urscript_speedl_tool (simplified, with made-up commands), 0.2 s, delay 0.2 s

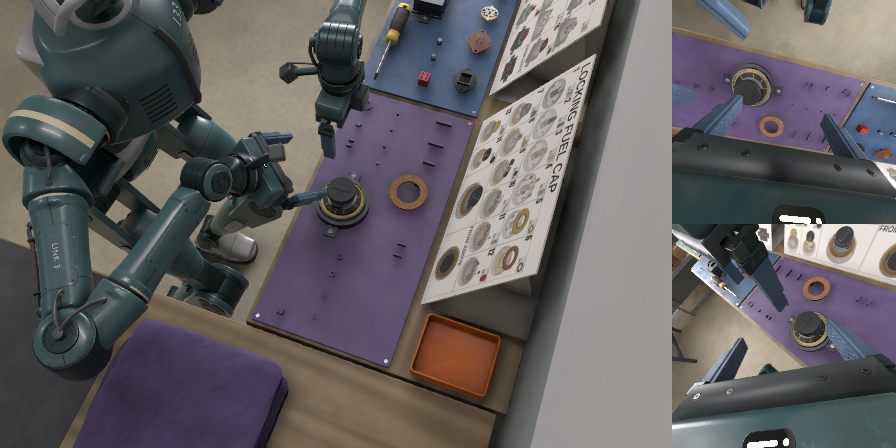R -96 1033 645, 63 61 48, 49 16 -86, 110. L -25 1027 725, 0 100 0, 36 0 93, 110. Base. Camera 1182, -3 89 46, 100 3 0

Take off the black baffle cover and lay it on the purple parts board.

right: speedl(in_tool([0.004, 0.039, 0.009, -0.24, -0.02, -0.12]), a=5)
right: rq_move(0)
left: speedl(in_tool([0.000, 0.000, 0.000, 0.00, 0.00, 0.00]), a=5)
left: rq_move(0)
set_base([0.000, 0.000, 0.00])
